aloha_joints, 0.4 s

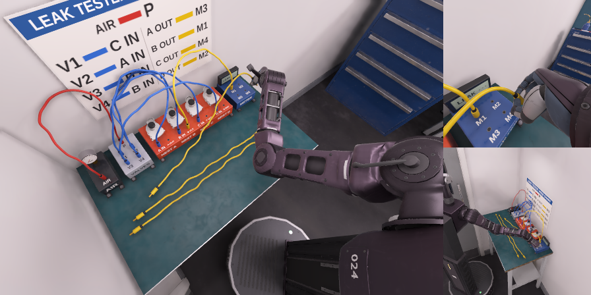R joints 33 13 80 87 -23 -55 35, 323 -651 908, 49 -22 -84, -39 -92 2, 0, tips 11 30 90, 15 48 93, 5 37 54, -8 34 50, -17 32 46. Torso joints 747. Base. Camera 353 -13 1525, 5 -45 -89, -98 -19 4
[0.583, 0.222, 1.403, 1.520, -0.403, -0.965, 0.603, 0.00, 0.011, 0.030, 0.090, 0.015, 0.048, 0.093, 0.005, 0.037, 0.054, -0.008, 0.034, 0.050, -0.017, 0.032, 0.046, 0.747, 0.000, 0.000, 0.000]

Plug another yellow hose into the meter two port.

[0.526, 0.204, 1.459, 1.415, -0.127, -0.694, 0.655, 0.00, 0.018, 0.050, 0.076, 0.021, 0.027, 0.076, 0.005, 0.037, 0.054, -0.008, 0.034, 0.049, -0.017, 0.032, 0.047, 0.747, 0.000, 0.000, 0.000]
